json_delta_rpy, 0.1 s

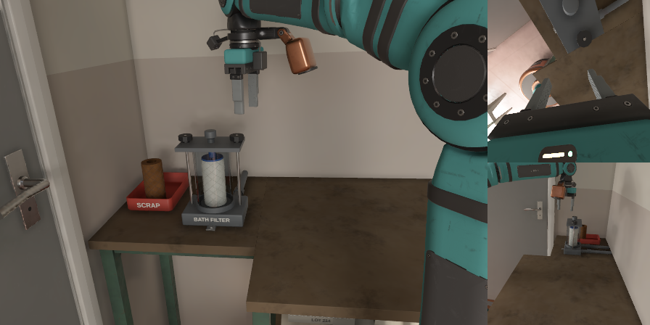R 627 -77 315, 0 0 -100, 59 -81 0, 70. Camera -50 324 469, 81 -47 -35, -51 -86 -4

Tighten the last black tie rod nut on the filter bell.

{"done": true}
